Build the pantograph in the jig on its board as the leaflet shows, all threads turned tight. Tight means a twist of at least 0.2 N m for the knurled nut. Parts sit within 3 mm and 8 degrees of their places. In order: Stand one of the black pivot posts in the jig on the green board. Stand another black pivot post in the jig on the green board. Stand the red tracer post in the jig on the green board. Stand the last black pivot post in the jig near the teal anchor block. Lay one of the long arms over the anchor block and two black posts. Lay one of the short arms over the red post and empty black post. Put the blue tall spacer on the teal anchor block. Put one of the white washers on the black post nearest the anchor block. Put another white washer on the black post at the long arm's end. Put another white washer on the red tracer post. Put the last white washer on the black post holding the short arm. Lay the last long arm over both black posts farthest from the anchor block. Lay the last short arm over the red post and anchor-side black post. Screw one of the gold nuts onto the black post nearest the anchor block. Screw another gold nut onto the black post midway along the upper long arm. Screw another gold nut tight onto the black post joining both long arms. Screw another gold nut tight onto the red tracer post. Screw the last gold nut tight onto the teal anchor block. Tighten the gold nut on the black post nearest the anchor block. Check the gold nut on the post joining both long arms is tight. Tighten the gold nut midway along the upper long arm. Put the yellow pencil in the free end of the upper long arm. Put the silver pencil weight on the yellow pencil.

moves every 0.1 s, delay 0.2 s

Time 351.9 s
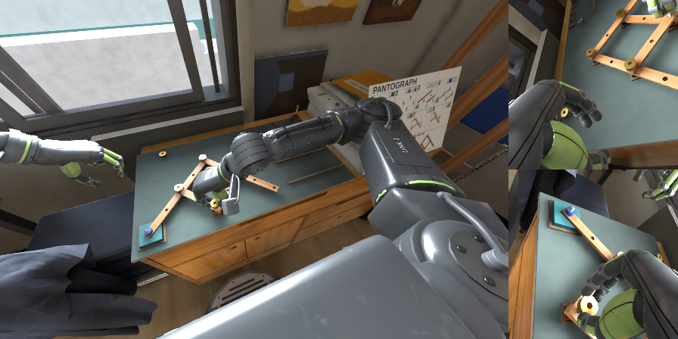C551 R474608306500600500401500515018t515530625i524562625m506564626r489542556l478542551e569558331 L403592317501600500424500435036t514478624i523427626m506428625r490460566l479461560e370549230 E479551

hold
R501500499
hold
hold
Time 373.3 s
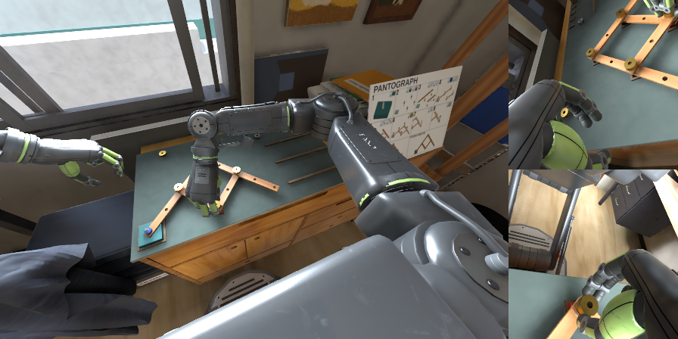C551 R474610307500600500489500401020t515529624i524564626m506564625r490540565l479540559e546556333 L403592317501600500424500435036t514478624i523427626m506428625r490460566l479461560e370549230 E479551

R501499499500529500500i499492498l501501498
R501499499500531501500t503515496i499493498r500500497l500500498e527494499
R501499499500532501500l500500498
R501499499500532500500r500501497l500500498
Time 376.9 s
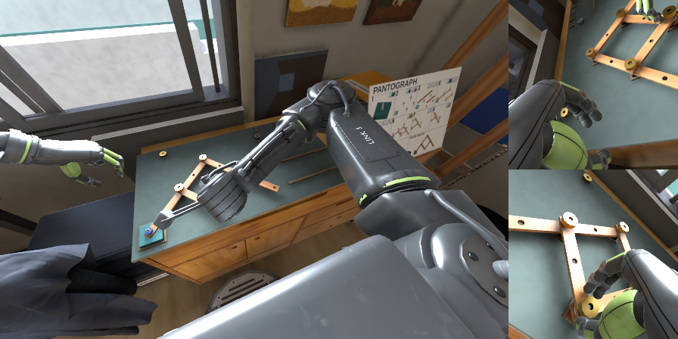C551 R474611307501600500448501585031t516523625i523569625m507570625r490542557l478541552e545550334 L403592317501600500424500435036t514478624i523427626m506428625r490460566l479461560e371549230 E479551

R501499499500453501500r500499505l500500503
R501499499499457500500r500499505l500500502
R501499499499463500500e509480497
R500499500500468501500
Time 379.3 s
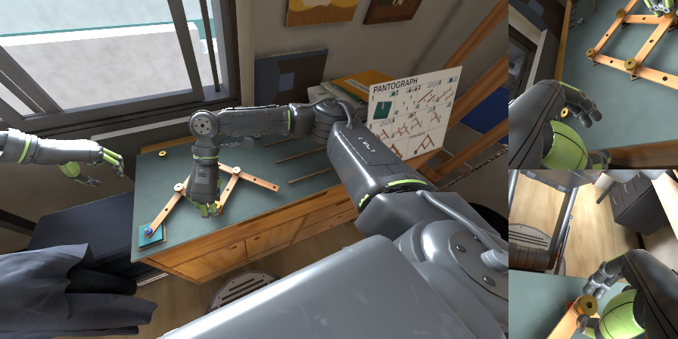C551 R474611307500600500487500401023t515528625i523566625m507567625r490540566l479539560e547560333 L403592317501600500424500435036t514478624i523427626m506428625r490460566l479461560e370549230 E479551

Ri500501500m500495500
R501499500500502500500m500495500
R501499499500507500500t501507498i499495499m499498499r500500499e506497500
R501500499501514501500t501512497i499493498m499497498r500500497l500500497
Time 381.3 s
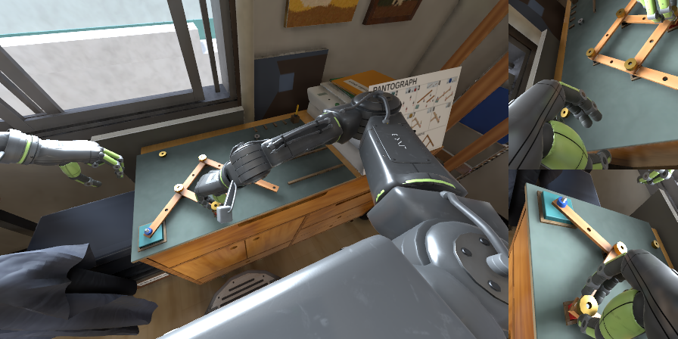C551 R473611307500600500406500533018t514529624i524562625m506561624r490541556l478542551e566556332 L403592317501600500424500435036t514478624i523427626m506428625r490460566l479461560e370550230 E479551

R501499500500535500500
R501499500501535499500
R501500499500535499500e459500499
R501499499500532499500e461487498
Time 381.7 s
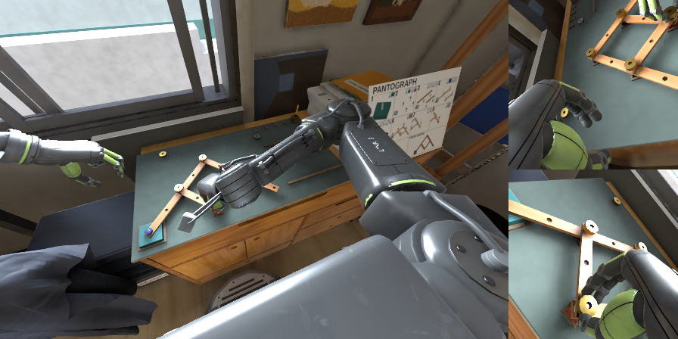C551 R473611307499600499435500576018t514529624i524562626m506561625r490543556l478542551e553560333 L403593317501600500424500435036t514478624i523427626m506428625r490460566l479461560e370550230 E479551

R501499500501520499500e474487498
R501499500501508499500
hold
Rt504516495i498490496m500493497
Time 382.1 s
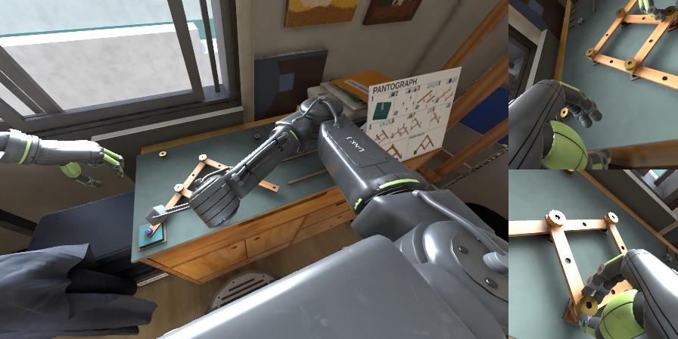C551 R473611307500600500472500596018t514529624i524562626m506561625r490543556l478542551e538558333 L403593317501600500424500435036t514478624i523427626m506428625r490460566l479461560e370550230 E479551

Rt503510498i499494498m500496499
R501499499500498500500t501503499i500498499m500499499e500494500
R501498499500497500500t500499500i500501500m500501500e501488501
R501498500500497500500t500497500i500503500m500503500e502490501
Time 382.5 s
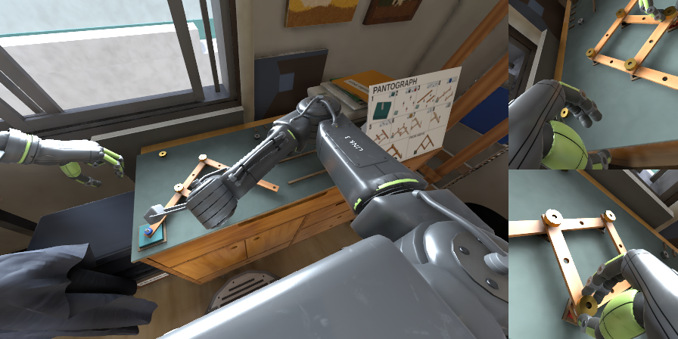C551 R473611307500600500474500596018t514529624i524562625m506561625r490543556l478542551e537558332 L403592317501600500424500435036t514478624i523427626m506428625r490460566l479461560e370550230 E479551

R501499500500493500500t500496500i500505500m500505500e507490502
R501499499499475500500t500494500i500508500m500508500r500498504l500498503
R502499499499456500500t501496500i500506500r500499504l500499503
R503499499500448500500t501499500i500503500r500498507l501498506
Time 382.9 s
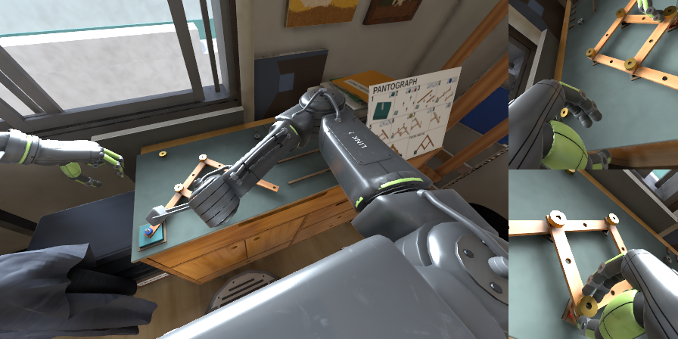C551 R473611307500600500467500594025t514525624i524565626m506564625r490543556l478542551e539553333 L403592317501600500424500435036t514478624i523427626m506428625r490460566l479461560e370550230 E479551

R502499499500446500500t501501500l500499504
R501499499500450500500r500500504l500500503
R501499499500455501500t500501500i500499500r500500502l500500502e527483495
R501499499500460501500r500500502
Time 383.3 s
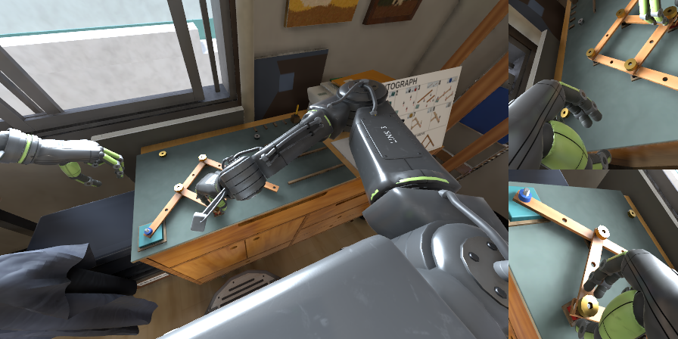C551 R473611306501600499413502550034t515522624i524571626m506571625r490541562l479540556e560549333 L403592317501600500424500435036t514478624i523427626m506428625r490460566l479461560e370549230 E479551

R501499500500465501500
R501499500499468501500r500500502l500500501
R501499501500469500500e497505501
R500499500500468500500e496525503
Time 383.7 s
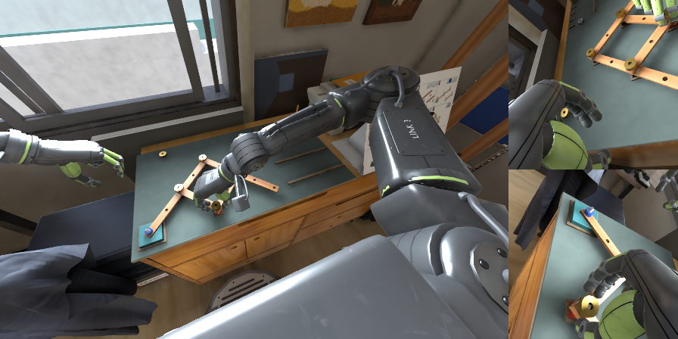C551 R474611306501600500400501491032t515523624i524570626m506571625r490541565l478540558e567542332 L403592317501600500424500435036t514478624i523427626m506428625r490460566l479461560e370550230 E479551

R501499498500466500500l501499501e492538503
R502499499500461500500 Le500499499
R502499499500454500500e472524503
R501499499500449500500
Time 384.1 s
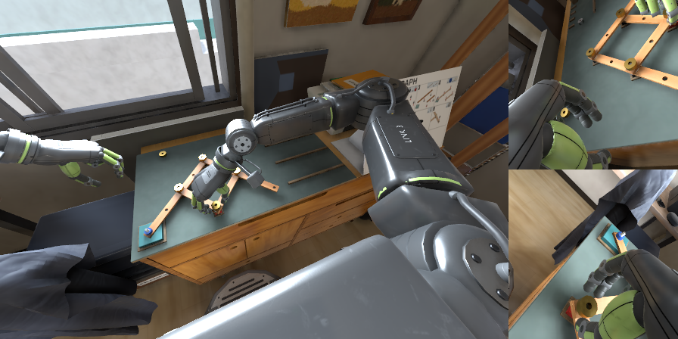C551 R473611307501600500416501446032t515523624i524570626m506571625r490541566l478540559e565550332 L403592317501600500424500435036t514478624i523427626m506428625r490460566l479461560e370549230 E479551

R501501499500447500500
R501498499500457500500e463501500
R501499499500478500500 Le500498499
R502499500
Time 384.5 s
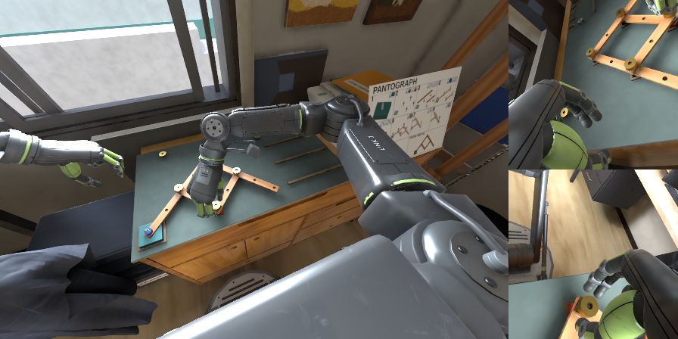C551 R474611307500600500474500404032t515523624i524570626m506571625r490541566l479539560e550559333 L403593317501600500424500435036t514478624i523427626m506428625r490460566l479461560e370550230 E479551

hold
hold
hold
R501500500500501500500t500505500i500494500m500496500
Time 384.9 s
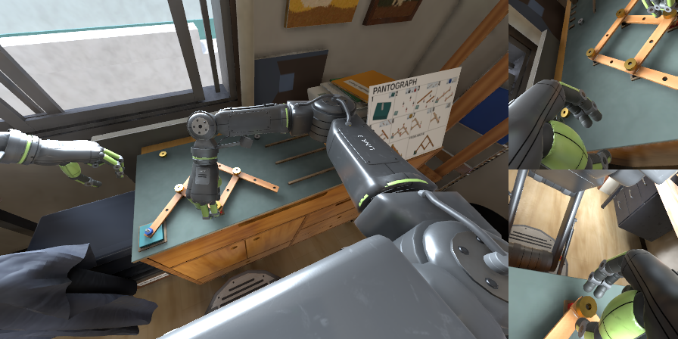C551 R474611307500600500493500400032t515523624i524570626m506571625r490541566l479539560e545558333 L403593317501600500424500435036t514478624i523427626m506428625r490460566l479461560e370549230 E479551

hold
R501500499500501500500i500494500m500496500
R501499499501501500500t500504500i500494500m500496500
R501499499501501500500t500499500i500494500m500496500
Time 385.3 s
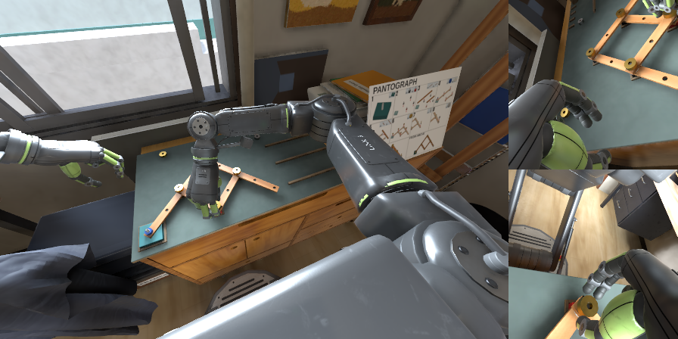C551 R474611307500600500492500400026t515526624i524566626m506568625r490541566l479539560e546558333 L403593317501600500424500435036t514478624i523427626m506428625r490460566l479461560e370549230 E479551

R501499500500502500500i500498500m500495500
Rm500495500
R501499500500502500500t500502500i499498499m500501500
R501499499500507501500t501510498i499493498m500498499r500500499l500500499
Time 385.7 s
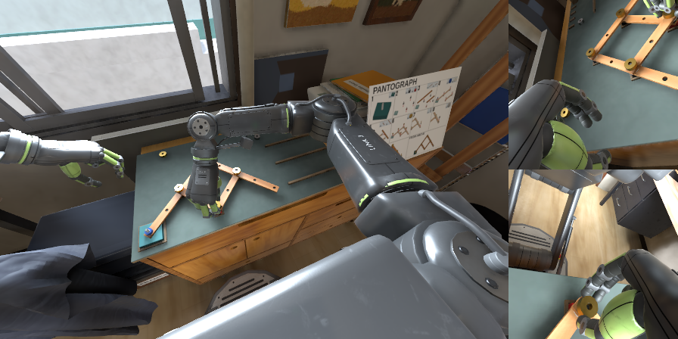C551 R474611307500600500490500401022t515526625i524561626m506563625r490541566l479539560e546557333 L403593317501600500424500435036t514478624i523427626m506428625r490460566l479461560e370549230 E479551

R501499499500514501500t502516496i498491497m500495497r500500497l500500497
R502499499500523500500t501513497i499493498m500495498l501500497
R501499500500529500500t502513497i498492498m500494498r500500497
R501499500500531500500t503514496r500500497l501501497
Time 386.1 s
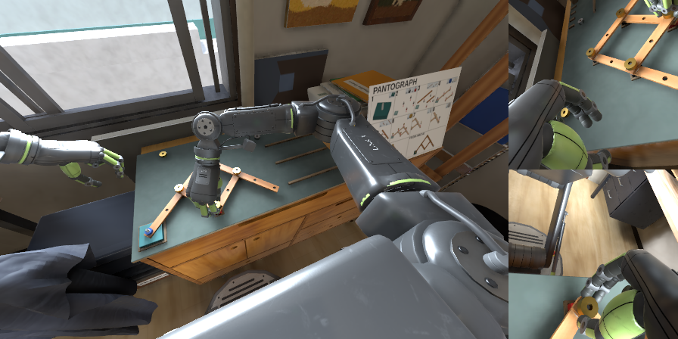C551 R474611306500600500479500402019t514527624i524560626m506563625r490541565l479539559e549558333 L403593317501600500424500435036t514478624i523427626m506428625r490460566l479461560e370549230 E479551

R501499499500531501500i498491497m499493497e525494498
R501499500500532501500t503515496r500500497
R501499500500532500500r500500497l500500498
R501499499500532500500l500500498e516487498
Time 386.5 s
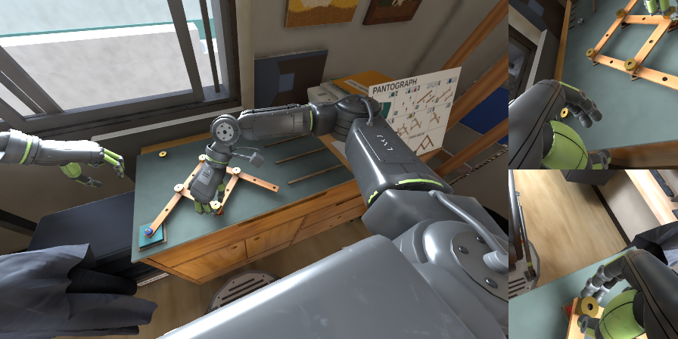C551 R474612306500600500438500422019t514528624i524560626m506563625r490541562l479540555e560557333 L403593317501600500424500435036t514478624i523427626m506428625r490460566l479461560e370549230 E479551

R501499499500532501500t503516496r499501497l500500498
R501499500500531501500i498491497m500493497l500501498
R501499500500532500500t503517495i498490497
R501499500500532500500r500501498l500501499
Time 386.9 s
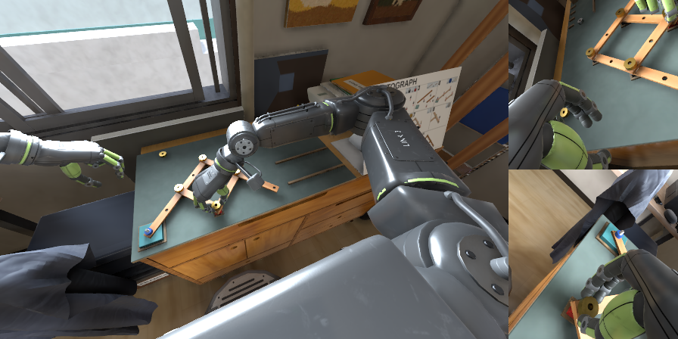C551 R473611306500600500409500459018t514528624i524560626m506562625r490541559l479540553e568551332 L403593317501600500424500435036t514478624i523427626m506428625r490460566l479461560e370549230 E479551

R501499500500532500500m500492497
R501499500500532500500t503518495r500501499l500501499
R500499500500533500500
R500499500500533501500
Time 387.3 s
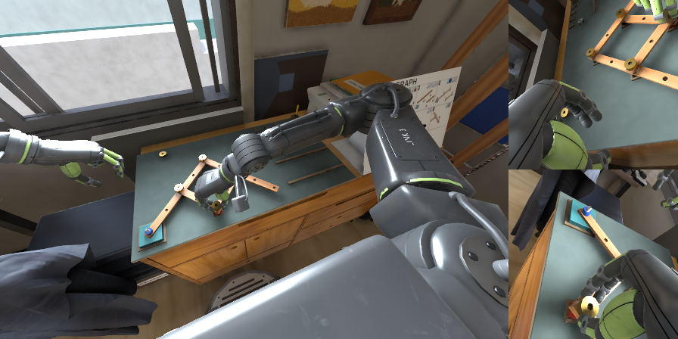C551 R474611307500600500400500505018t514528624i524560626m506562625r490542556l479541551e569551332 L403592317501600500424500435036t514478624i523427626m506428625r490460566l479461560e370549230 E479551

R501499500500532501500e477507503
R501499500500532500500i498489496m500491496r500501500
R501499500500532500500t503518494
R501499499500532500500t503519494
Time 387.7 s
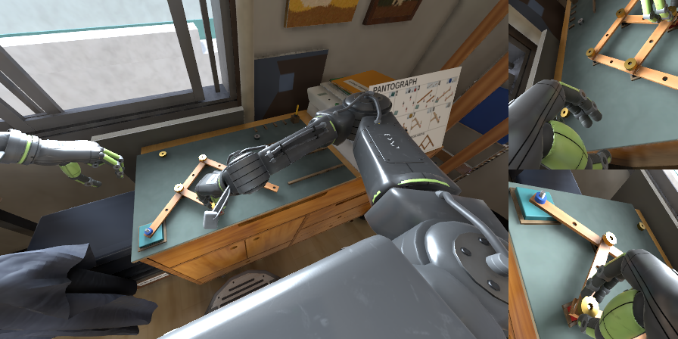C551 R473612307500600500414500551018t514528624i524560626m506563625r490542556l478542551e561556333 L403593317501600500424500435036t514478624i523427626m506428625r490460566l479461560e370549230 E479551

R501499500500532500500e464506499
R501499500500532500500
R502499500500530499500e466496497
R502499499500519499500e477490498
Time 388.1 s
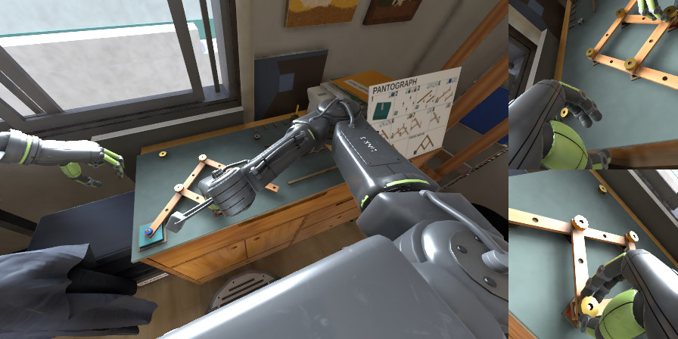C551 R473612307500600499447500585018t514528624i524560626m506562625r490543556l478542550e547559333 L403593317501600500424500435036t514478624i523427626m506428625r490460566l479461560e370549230 E479551

hold
R502499500500501500500
hold
hold
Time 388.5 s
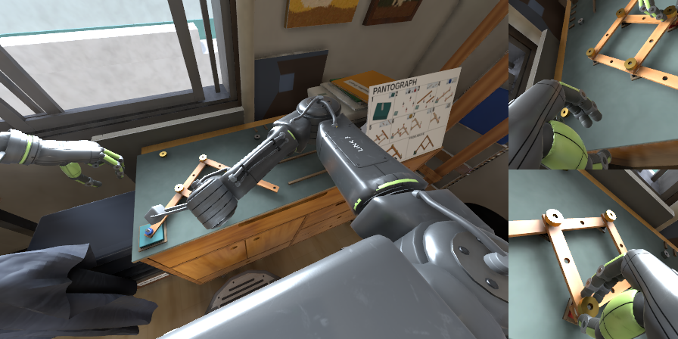C551 R474612307500600500474500596018t514528624i524560626m506562625r490543556l478542550e538558332 L403593317501600500424500435036t514478624i523427626m506428625r490460566l479461560e370549230 E479551

R501499499
R501498499500499500500t502510497i499494498m500495498
R501498499500498500500t501500500i500500501m500499500e501493501
R501498500500497500500t500498500i500502500m500502500e501487501
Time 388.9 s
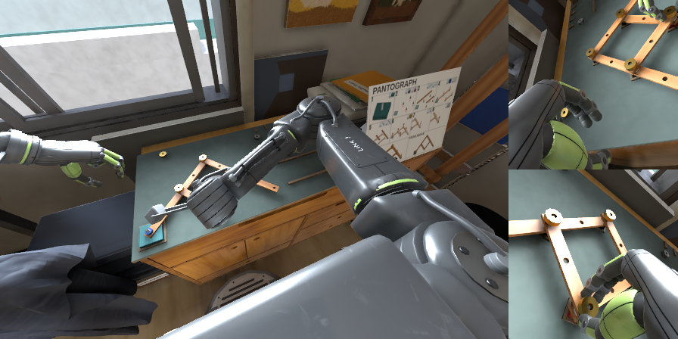C551 R474612307500600500474500597018t514528624i524560626m506562625r490543556l478542550e538558332 L403593317501600500424500435036t514478624i523427626m506428625r490460566l479461560e370549230 E479551

R501498499500497500500t500496500i500504500m500504500e501488501
R501499499500485500500t500494500i500511499m500508500r500499502l500499501e513488502
R501499499500465500500r500500504l501498505
R502499499500451500500t501499500i499506499m500503500r500499504l500499504
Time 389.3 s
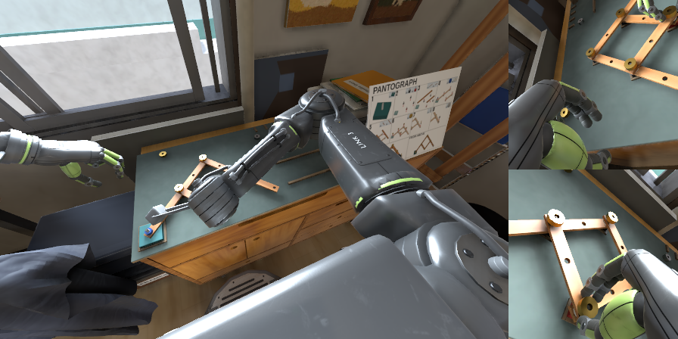C551 R474611307500600500470500595023t514525624i524562626m506565625r490543556l478542550e538554333 L403593317501600500424500435036t514478624i523427626m506428625r490460566l479461560e370549230 E479551

R502499499500446500500r500497504l501498504
R502499499500448500500t501502500r500498504l500499504
R501499499500453501500r500498504l500499504
R500499500499457501500r500500502
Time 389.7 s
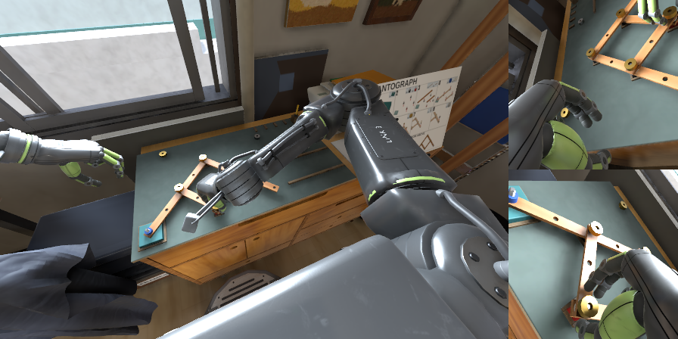C551 R473611307501600500419501558034t515522624i524571625m506570625r490541561l478540555e557549333 L403592317501600500424500435036t514478624i523427626m506428625r490460566l479461560e370549230 E479551

R501499500499463501500r500500502
R501498500500467501500l501500501
R501498500500468500500r500500502
R500499500500468500500
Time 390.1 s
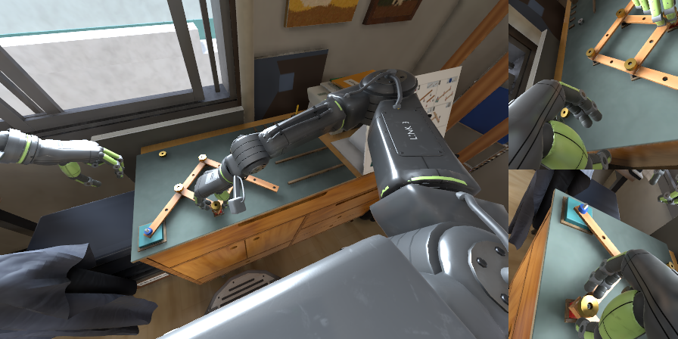C551 R474611307501600500400501498032t515523624i523571625m506570625r490540564l478539559e567544332 L403592317501600500424500435036t514478624i523427626m506428625r490460566l479461560e370549230 E479551

R500499499500468501500e495527503
R501499498500464500500e490543503
R503500500500456500500 Le500501499
R502500500500449500500
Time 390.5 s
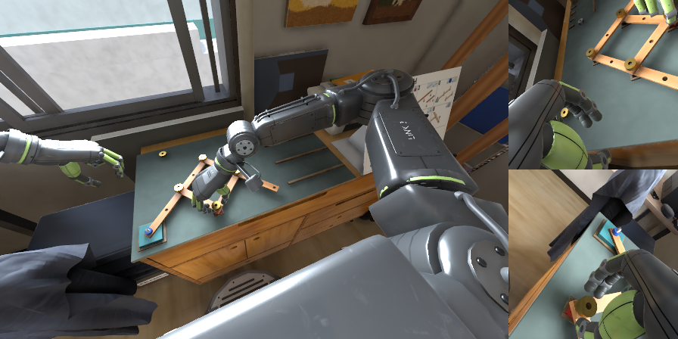C551 R473611307500600500412500452032t515523624i523571625m506570625r490540566l479539559e566547332 L403592317501600500424500435036t514478624i523427626m506428625r490460566l479461560e370549230 E479551

R501499499500446500500
R500497498500454500500e459504500
R501499499500475500500
hold
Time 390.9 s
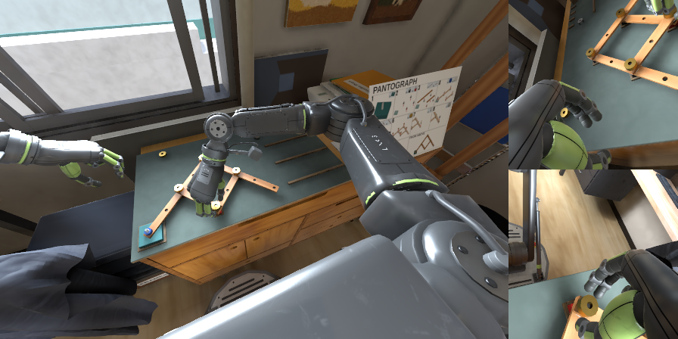C551 R474611307500600500466500406032t515523624i523571625m506570625r490540566l479539559e552558333 L403592317501600500424500435036t514478624i523427626m506428625r490460566l479461560e370549230 E479551

hold
hold
hold
R500500499t500503500i500498500m500497500
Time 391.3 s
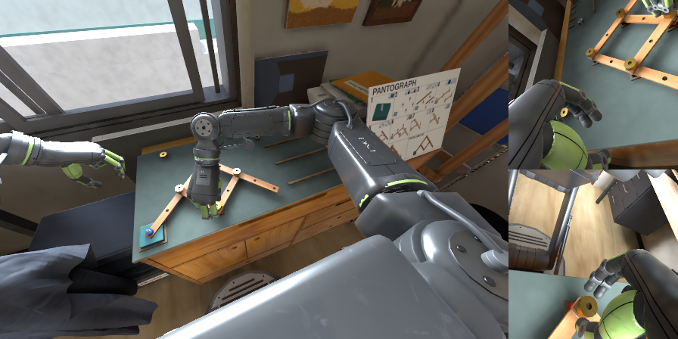C551 R474612307500600500487500401032t515523624i523571625m506570625r490540566l479539559e547559333 L403593317501600500424500435036t514478624i523427626m506428625r490460566l479461560e370550230 E479551

R500500499500501500500t500505500i500496500m500495500
R501500499500502500500
Rt500501500i500496500m500495500
Rt500498500i500496500m500495500
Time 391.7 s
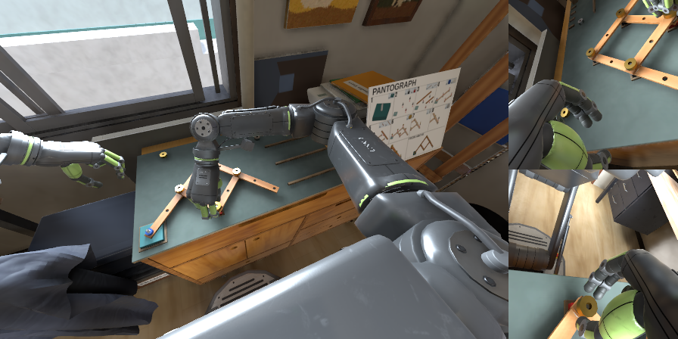C551 R474612306500600500487500401028t515525624i523569625m506568625r490540566l479539559e547559333 L403593317501600500424500435036t514478624i523427626m506428625r490460566l479461560e370550230 E479551

R501499499500501500500t500498500
Ri500496500m500495500
R502499500501502500500i500496500m500501500
R502499500501508500500i500496500m500501500
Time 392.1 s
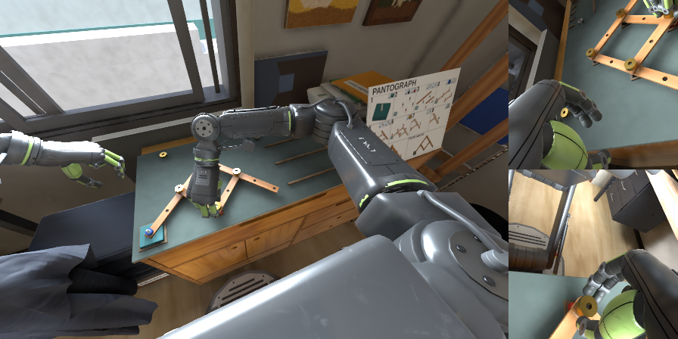C551 R474612306500600500485500401024t515525624i523564625m506562625r490540566l479539559e547559333 L403593317501600500424500435036t514478624i523427626m506428625r490460566l479461560e370550230 E479551

R501499500500515500500i500498500e513497501
R501500500500523501500t501509498i500498499m500495498r500501499
R501499499500530501500t501515497i499495498m500492497r500500497l500500497
R501498499500533501500t501513497i499496498
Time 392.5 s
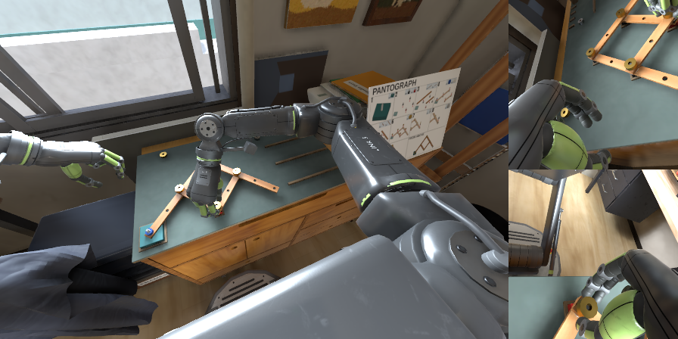C551 R474612306501600500473500404023t515524624i524561625m506563625r490540566l479539559e550558333 L403593317501600500424500435036t514478624i523427626m506428625r490460566l479461560e370549230 E479551

R501499500500534500500t501513497i499495498m500492497r500500497l501500497e524491498
R501499500500534500500m499491497r500500497l501501497
R501499499500534501500t502514496i499494498r500500497
R501499499500534501500t502515496m499490496r500500497l500500498e515486498
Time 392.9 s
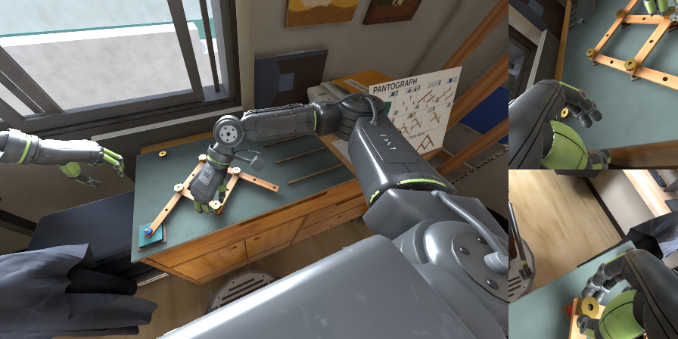C551 R473612306501600500432501427019t515527624i523560625m507562625r490540563l479539557e561556333 L403592317501600500424500435036t514478624i523427626m506428625r490460566l479461560e370549230 E479551

R501499500500533500500t502516496r500500497l500500498
R501499500499534500500l500500498
R501499499500534500500i499493498r500501498l500501498
R501499499500534500500t501516495m500489495
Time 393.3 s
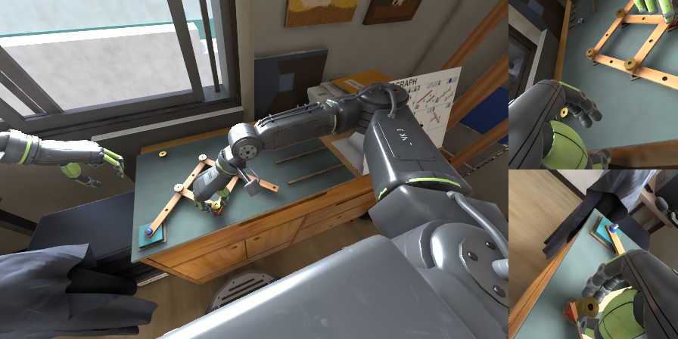C551 R473612307500600501405501469018t515528624i523560624m506561625r491540559l479540554e568550332 L403593317501600500424500435036t514478624i523427626m506428625r490460566l479461560e370549230 E479551

R501499500500534501500t501517495r499501499l500501499
R501498500500535501500t501518494r499501499l500501499
R500498500500533501500
R500498500500520500500m499488495r500501499l500501499
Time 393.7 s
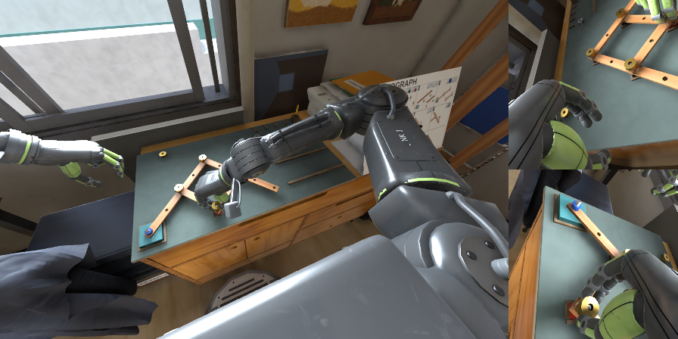C551 R473612306500600500402500519018t515528624i523560625m506562625r490541558l479541552e567552332 L403593317501600500424500435036t514478624i523427626m506428625r490460566l479461560e370549230 E479551

R501498500500507500500
hold
Rr500502499
R501499499t501513496i499495498m500491496r500501500
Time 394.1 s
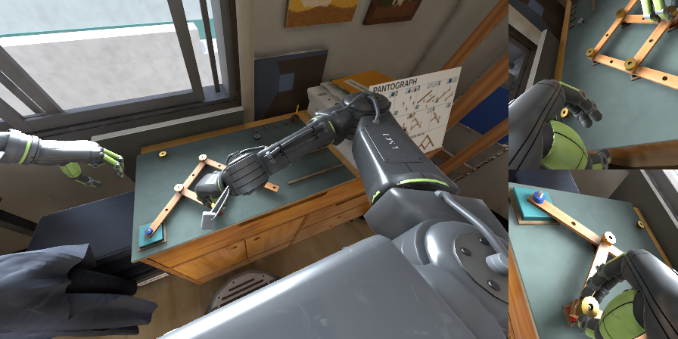C551 R473611307500600500412500548018t515528624i523560625m506562625r490542556l478542551e562556333 L403593317501600500424500435036t514478624i523427626m506428625r490460566l479461560e370549230 E479551

R501499499500499500500t500504499i500498499m500497499
R501498499500497500500t500499500i500501500m500501500r500499500
R502498500500497500500t500497500i500503500m500503500r500499500
R501499500500494500500t500496500i500505500m500505500
